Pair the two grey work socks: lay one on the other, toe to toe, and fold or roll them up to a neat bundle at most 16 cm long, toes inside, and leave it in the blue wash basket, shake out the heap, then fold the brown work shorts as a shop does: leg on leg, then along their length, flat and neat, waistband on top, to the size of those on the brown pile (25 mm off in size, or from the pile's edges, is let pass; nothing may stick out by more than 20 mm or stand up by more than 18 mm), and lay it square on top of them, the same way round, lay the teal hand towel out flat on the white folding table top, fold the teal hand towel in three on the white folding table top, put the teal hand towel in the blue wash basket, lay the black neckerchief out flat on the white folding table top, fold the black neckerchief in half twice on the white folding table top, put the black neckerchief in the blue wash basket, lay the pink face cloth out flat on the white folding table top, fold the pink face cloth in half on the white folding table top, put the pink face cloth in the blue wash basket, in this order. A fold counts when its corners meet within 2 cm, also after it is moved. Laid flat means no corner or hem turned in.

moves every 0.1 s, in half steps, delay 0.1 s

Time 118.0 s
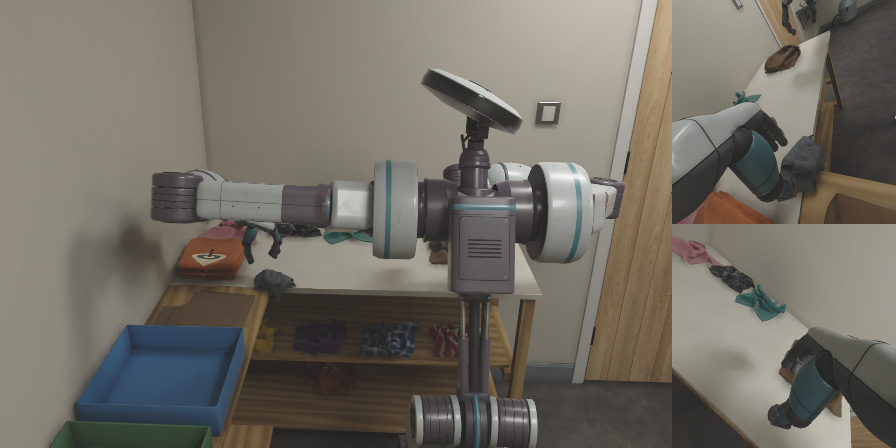C524 R578712698500600500488500599070t521513653i530603654m506604654e695672677 L437726696500600500413500451060t522482653i530402655m506402654e405633583

L485496507500534500500
L484496505498534500500
L484496505498534500500
L486496505498532502500
L487496507500530502500
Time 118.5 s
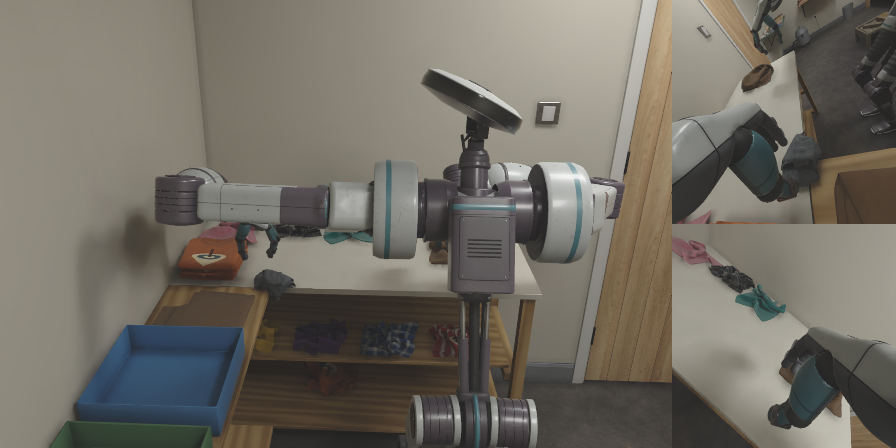C524 R578712698500600500488500599070t521513653i530603654m506604654e695672677 L433725698501600500402501480060t522482653i530402655m506402654e405638592

L488498505500526502500
L492498503498520500500
L494498501498514500500
hold
hold
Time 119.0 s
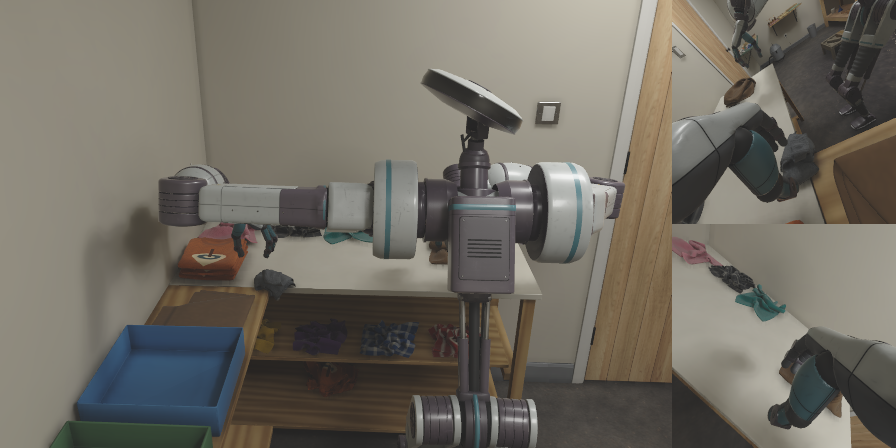C524 R578712699500600500488500599070t521513653i530603654m506604654e695672677 L431724699500600500400500498060t522482653i530402655m506402654e405640596

hold
L508502499t500503500i500496500m500496500
L516504497500502500500t500507500i500493500m500493500
L524506496t500510500i500491500m500491500
L530510497500502500500
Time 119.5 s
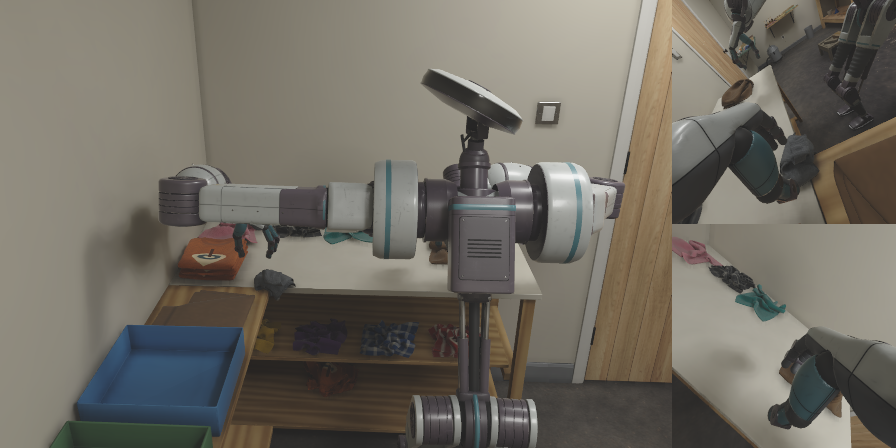C524 R578712699500600500488500599070t521513653i530603654m506604654e695672677 L434725698500600500400500499073t521488653i530395655m506395654e405640597

L537514495500502500500t500504500
L537518493500504500500
L535522493500504500500i500499500m500499500
L529524495500504500500
L520526498
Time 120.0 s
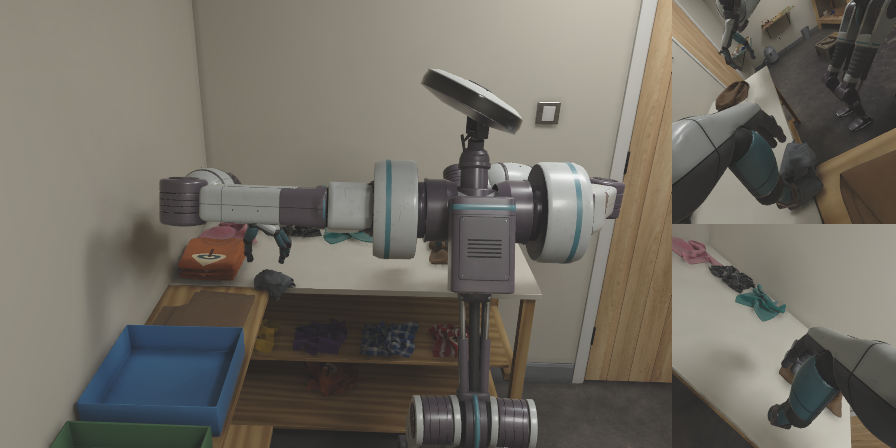C524 R578712698500600500488500599070t521513653i530603654m506604654e695672677 L443730697499600500400499502080t521492653i530392655m506392654e405641598

L512526499500502500500
L508532499
L506534499
L504536498
L502532500
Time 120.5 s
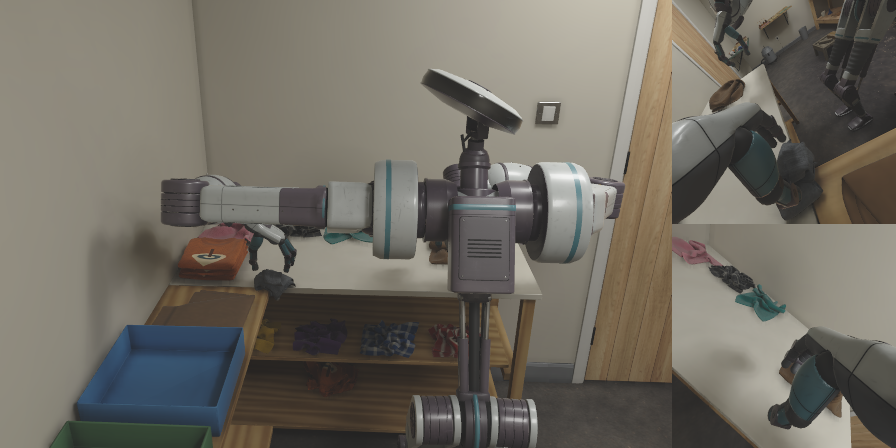C524 R578712699500600500488500599070t521513653i530603654m506604654e695672677 L445738697499600499400499503080t521493653i530392655m506392654e405643600

L502526500
L500518500
hold
L500502500
hold
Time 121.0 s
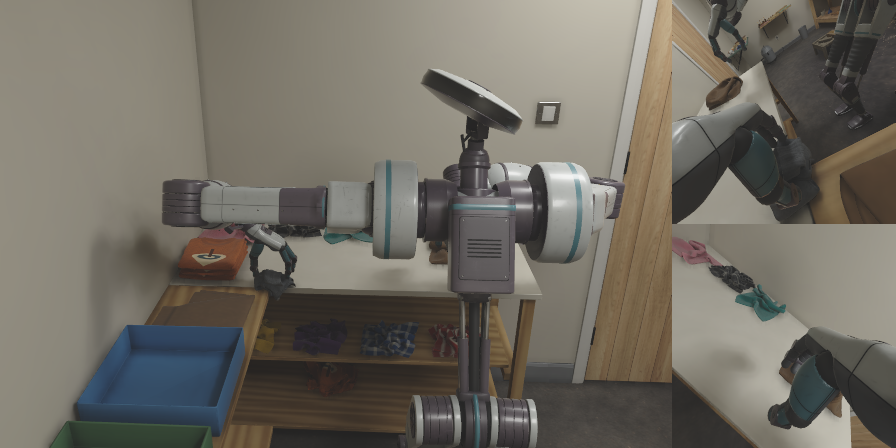C524 R578712698500600500488500599070t521513653i530603654m506604654e695672677 L445742697499600500400499503080t521492653i530392655m506392654e405644601

hold
Lt500495500i500503500m500503500
Lt500494500i500504500m500505500
Lt500494500i500504500m500505500
Lt500495500i500504500m500505500
Lt500496500i500504500m500505500
Lt500496500i500505500m500505500
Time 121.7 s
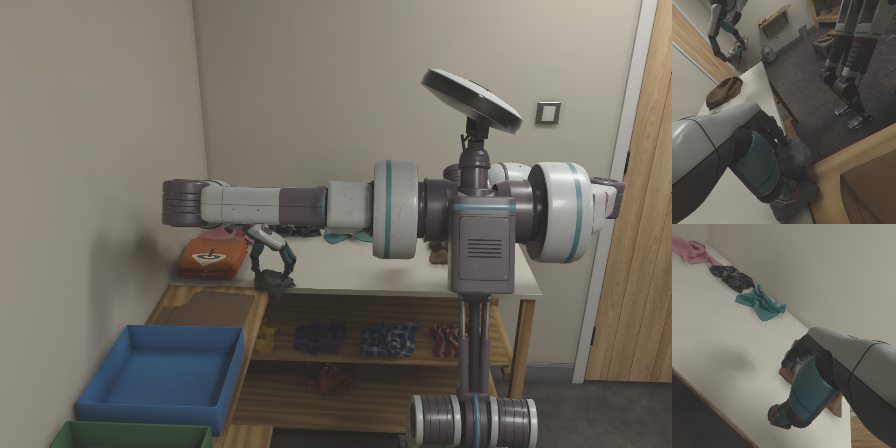C524 R578712698500600500488500599070t521513653i530603654m506604654e695672677 L445742697499600500400499503066t522485653i530398655m506399654e405644601

Lt500496500i500505500m500505500
Lt500496500i500505500m500505500
Lt500496500i500505500m500505500
Lt500496500i500505500m500505500
Li500506500m500505500
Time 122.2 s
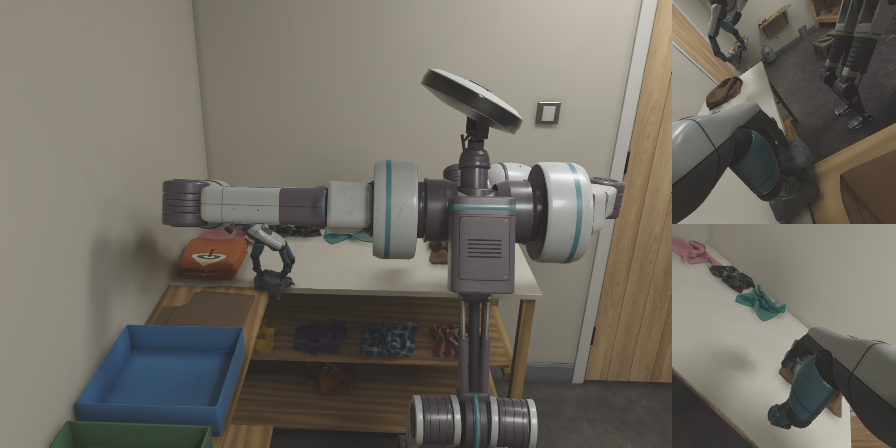C524 R578712698500600500488500599070t521513653i530603654m506604654e695672677 L445742697499600500400499503053t522479653i530406655m506407654e405644601

Lt500496500i500506500m500505500
Li500506500m500505500
Lt500496500i500506500m500505500
Lt500496500i500506500m500505500
Lt500496500i500506500m500505500
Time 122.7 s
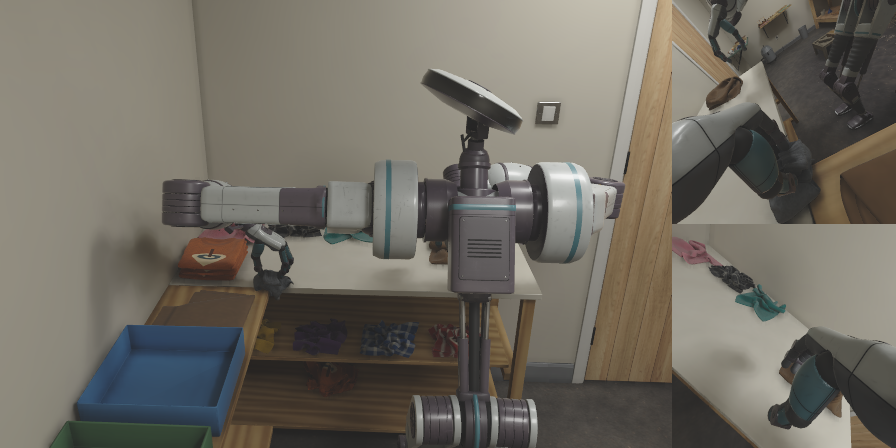C524 R578712698500600500488500599070t521513653i530603654m506604654e695672677 L445742697499600500400499503039t522474653i530415655m506414655e405644601

Lt500496500i500506500m500505500
Lt500496500i500506500m500505500
Lt500496500i500506500m500505500
Lt499496500i500506500m500505500
Lt499496500i500506500m500505500
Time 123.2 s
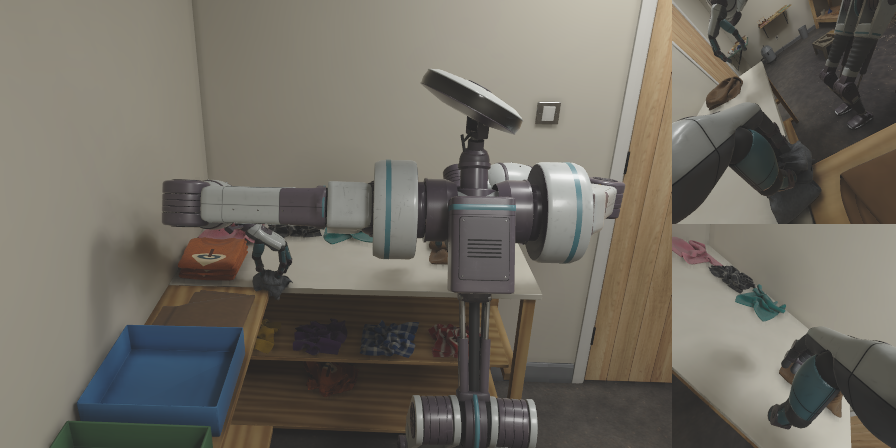C524 R578712698500600500488500599070t521513653i530603654m506604654e695672677 L445742697499600500400499503025t522468653i529425655m506422655e405644601

Lt500495500i500507500m500506500
Lt500495500i500507500m500506500
Lt500495500i500507499m500506499
Lt500495500i500507499m500506499
Lt500495500i500506499m500506500
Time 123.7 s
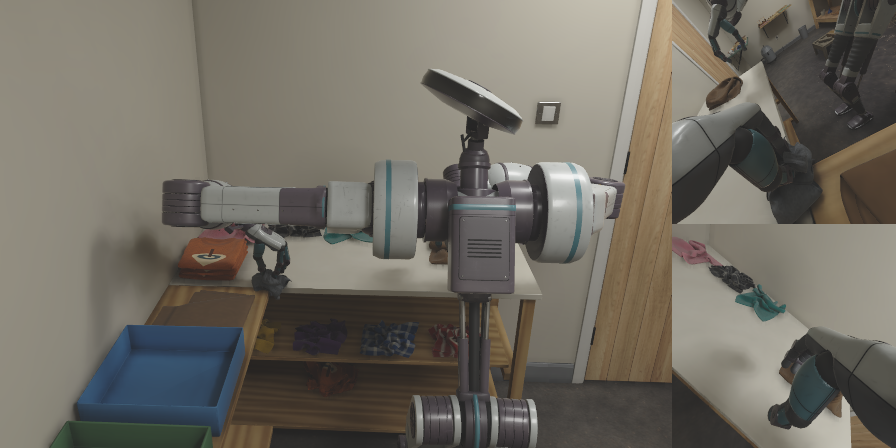C524 R578712698500600500488500599070t521513653i530603654m506604654e695672677 L445742697499600500400499503009t521461653i529435655m506430654e405644601

Lt500495500i500505499
Lt500494500m500505500
Lt500493500m500506500
Lt500497499m500503499
Lt501484495i500510497m500505497
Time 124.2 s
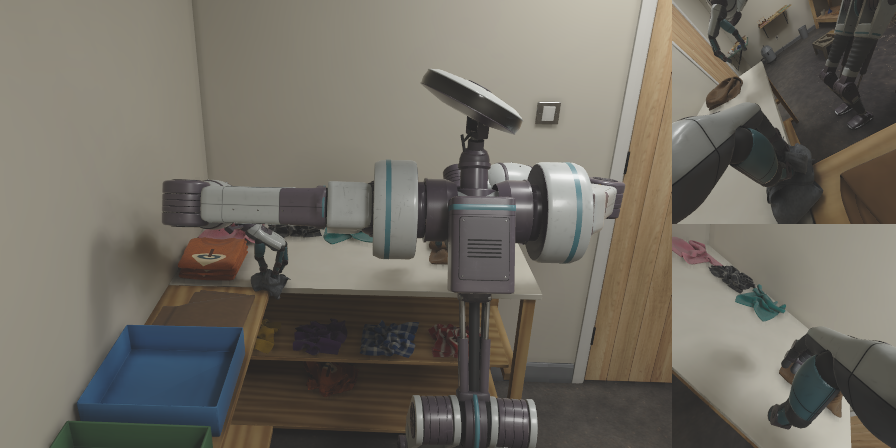C524 R578712698500600500488500599070t521513653i530603654m506604654e695672677 L445742697499600500400499503002t521459654i530436655m506436656e405644601

Lt503472490i499518493m500509495
Lt504463485i498524489m501512494
hold
hold
hold
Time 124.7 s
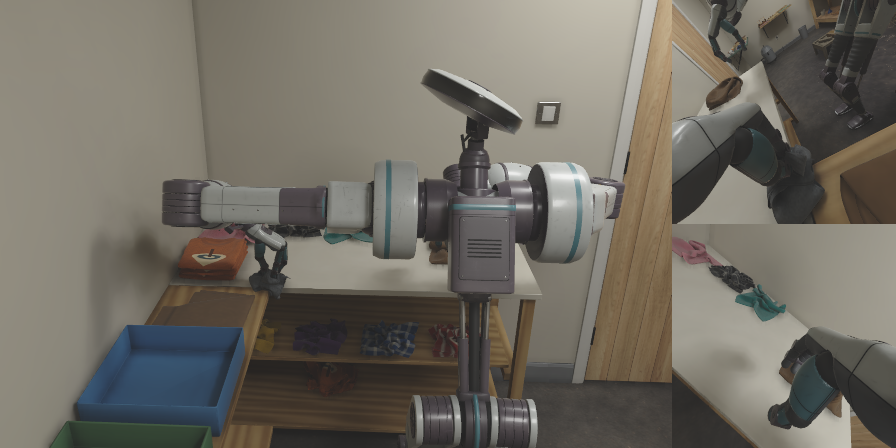C524 R578712698500600500488500599070t521513653i530603654m506604654e695672677 L445742697499600500400499503000t521455653i531437655m507440653e405644601

Li497525489
hold
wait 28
L500498498504502498500
L498494496508502499500
L497488494512502499500
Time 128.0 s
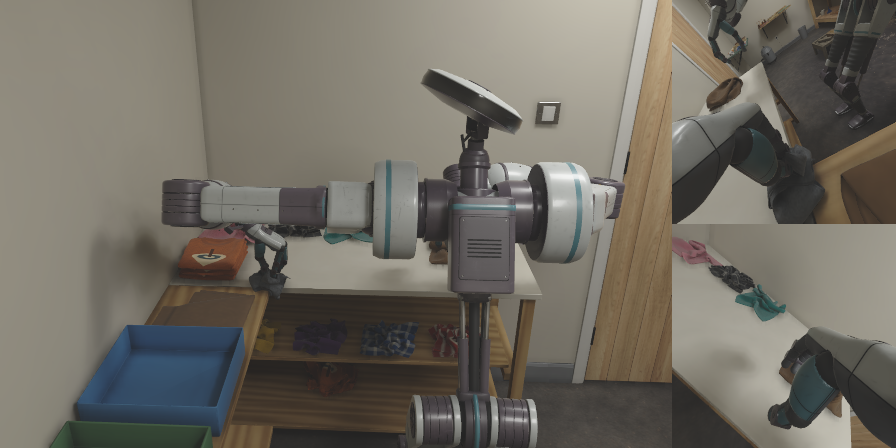C524 R578712699500600500488501599070t521513653i530603654m506604654e695672677 L445741696500600502400500504000t520455653i530437655m507441653e405643600

L497482492514502499500e497486468
L497480490518502498500e498484460
L495480488520502498500e498480452
L493482485522502498500
L495488484522502498500
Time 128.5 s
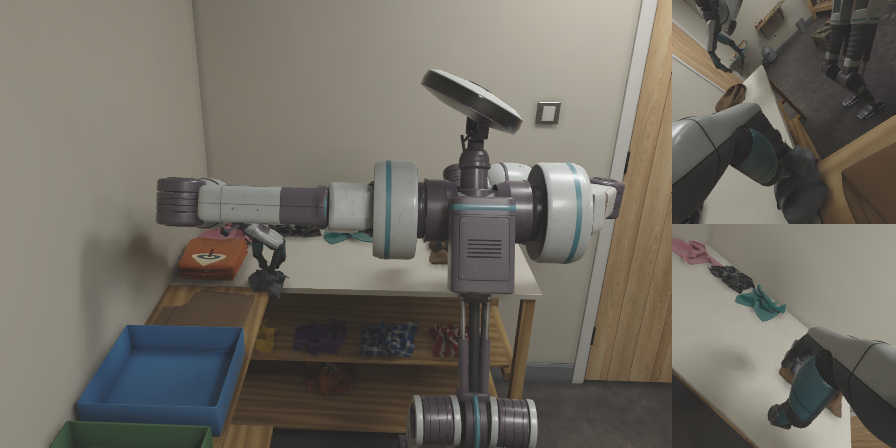C524 R578712698500600500488500599070t521513653i530603654m506604654e695672677 L444737694501598518400500505000t520455653i530437655m507441653e405638590

L495490486522504498500
L493494485520504498500
L493498483520504496500
L492500481522506496500
L492502479522506496500
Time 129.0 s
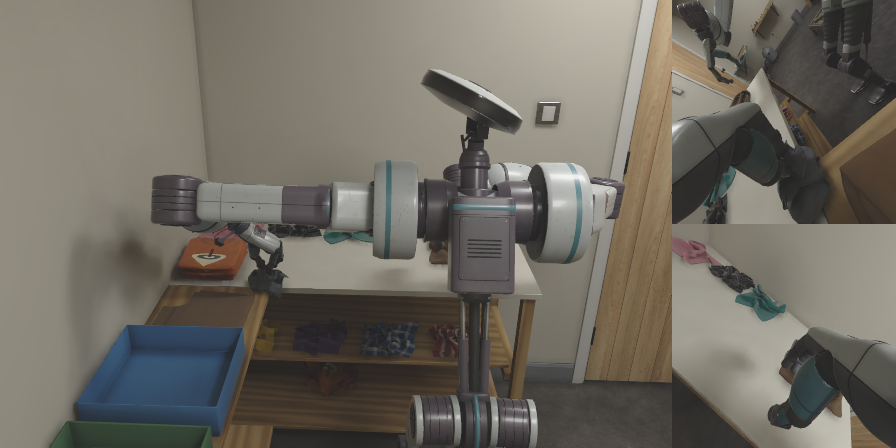C524 R578712699500600499488501599070t521513653i530603654m506604654e695673677 L442735691504593537400500509000t520455653i530437655m507441653e406633579

L492502479520506496500
L492502479520508496500
L492504479520508496500
L490504477520506498500
L490504477520506498500
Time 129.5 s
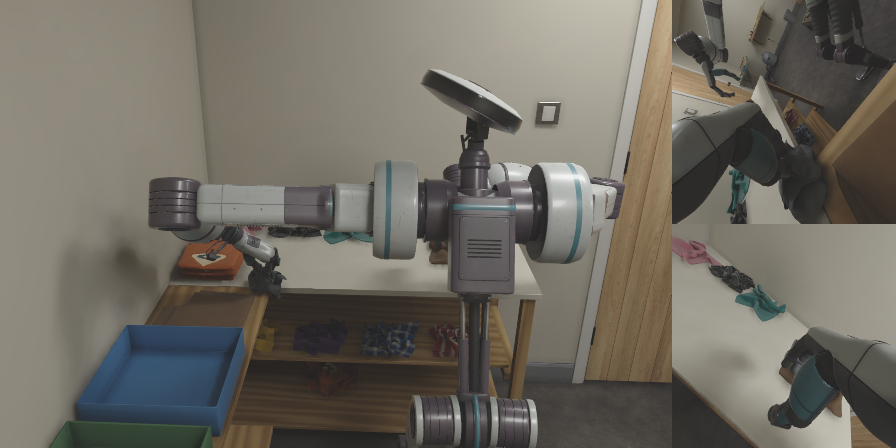C524 R578712699500600500488501599070t521513653i530603654m506604654e695673677 L440735686509584553401501515000t520455653i530437655m507441653e407632569

L490504477522508498500e508520453
L490504479520508496500e508534451
L488506479518506496500e508536453
L488506481518506496500e508532461
L488514481518508496500e507532466
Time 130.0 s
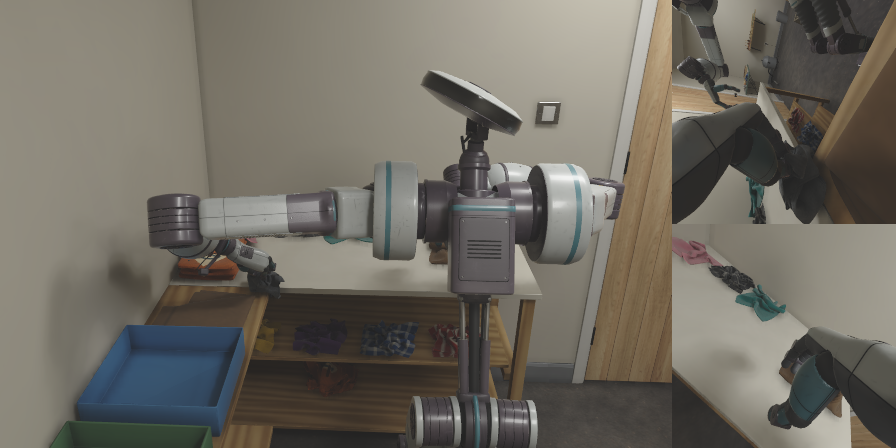C524 R578712699500600500488500599070t521513653i530603654m506604654e695672677 L438736681515573567402500521000t520455653i530437655m507441653e409639557

L490518481516508495500e506534472
L487520483516506495500e509540471
L487522483516506495500e508540475
L487524483514506495500e510546473
L489518485514506497500e510542477
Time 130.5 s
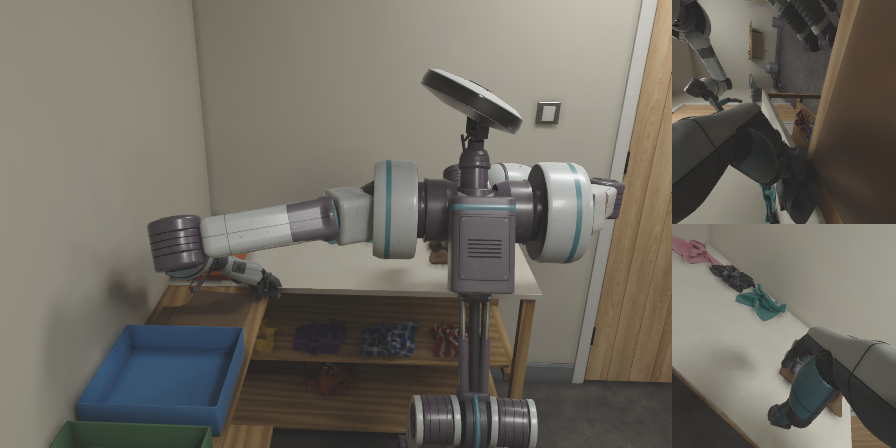C524 R578712699500600500488500599070t521513653i530603654m506604654e695672677 L435741677522561576404501527000t520455653i530437655m507441653e411649550

L493518487510504499500e510542479
L495510493506502499500e512540481
hold
hold
hold
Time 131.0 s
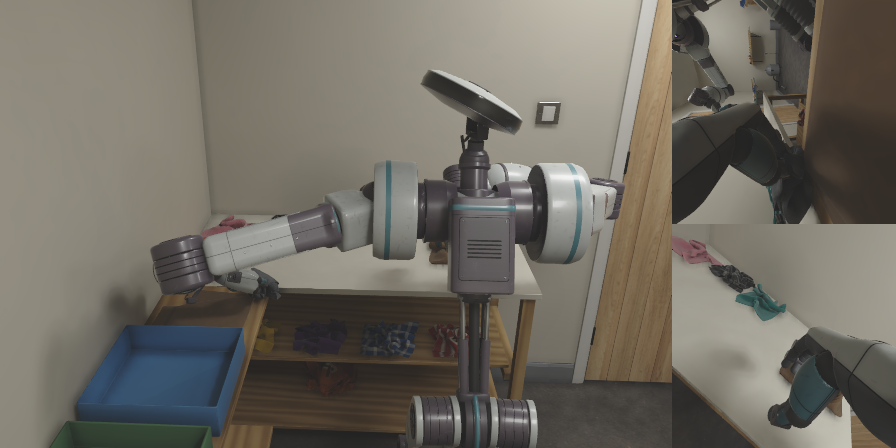C524 R578712698500600500488500599070t521513653i530603654m506604654e695673677 L434743676524557578404501529000t520455653i530437655m507441653e413657546

hold
hold
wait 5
R488500499
R474502500500498502500
R456504500
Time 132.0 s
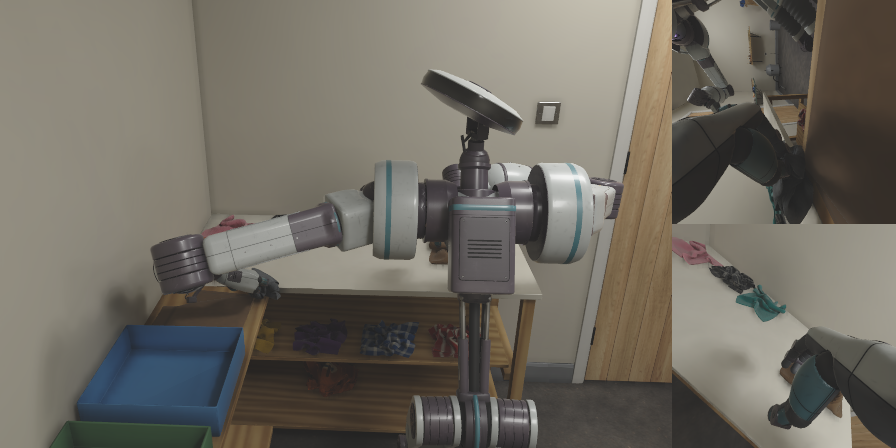C524 R575712698500600500487500599070t521513653i530603654m506604654e693673678 L434743675524557578404500529000t520455653i530437655m507441653e413657547

R444504499500498502500e449508528
R428506498500496504500e437508533
R420506497500494504500e429508534
R418508497500494504500
R416504499500496504500
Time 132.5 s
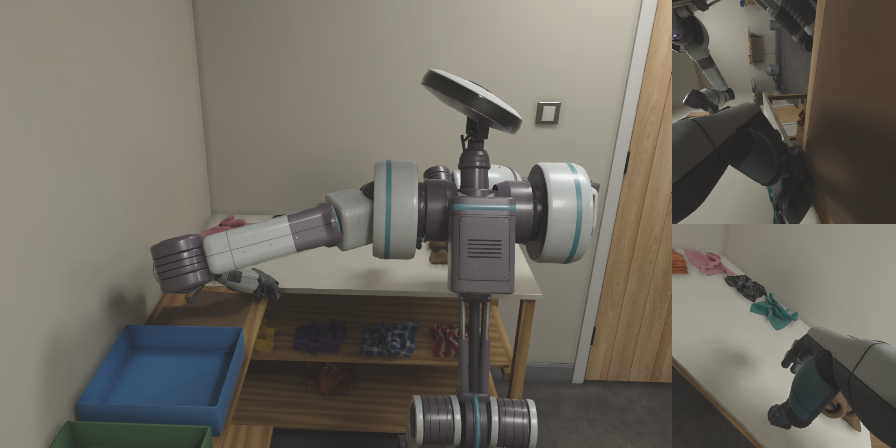C524 R557714698497600499483501599070t521513653i530603654m506604654e676676686 L434744675524557578404500529000t520455653i530437655m507441653e413656547

R416504499499496506500
R416504499499496506500e428510522
R418506497499494506500e428506520
R418504497e428506518
R418506497500496504500e429510514
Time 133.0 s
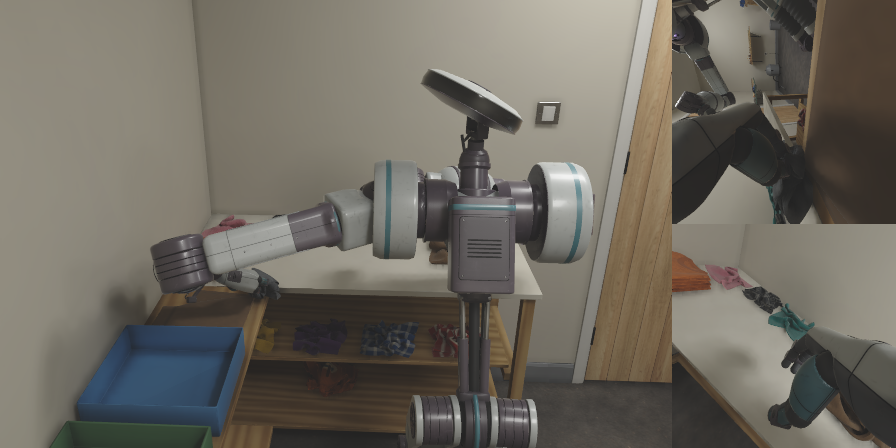C524 R535715697494600498480501598070t521513653i530603654m506604654e656679692 L434744675524558578404500529000t520455653i530437655m507441653e413656547

R416504499501494506500e429508512
R416508499499494506500e431510508
R418506499499496506500e431508506
R418504499499496506500e431506504
R420506497499494506500e432510502
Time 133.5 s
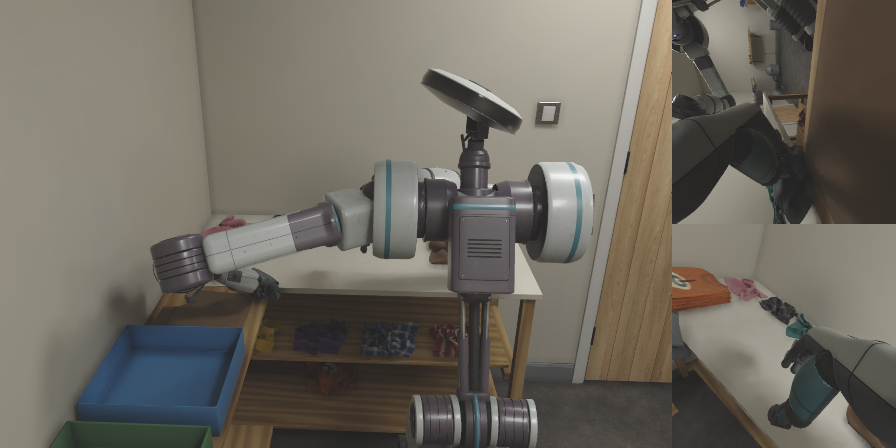C524 R513717697490599496476501597070t521513653i530603654m506604654e638681694 L434744675524557578404500529000t520455653i530437655m507441653e413656547

R426504497e438506500
R436504498502496504500e446502499
R450502498e462492503
R466502499500498504500e476484504
R482500498e490486503
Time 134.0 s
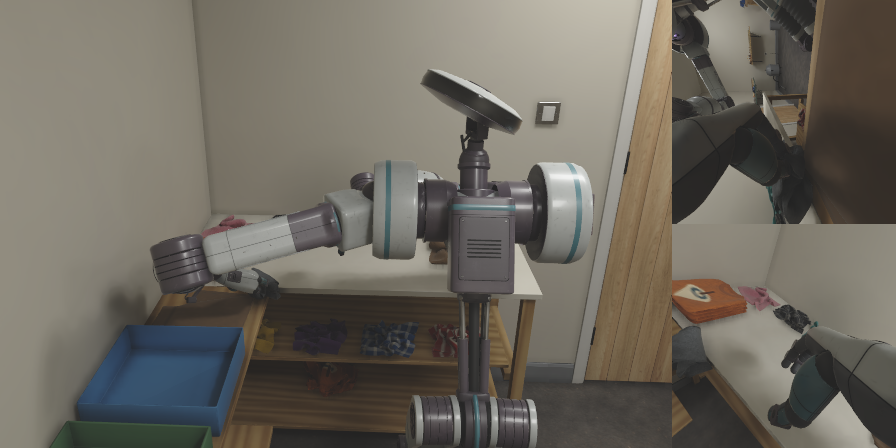C524 R498718697487599496472500596070t521513653i530603654m506604654e625680695 L434744675524557578404501529000t520455653i530437655m507441653e413656547

hold
R502502500
hold
hold
hold
L500498502498500502500e502508496
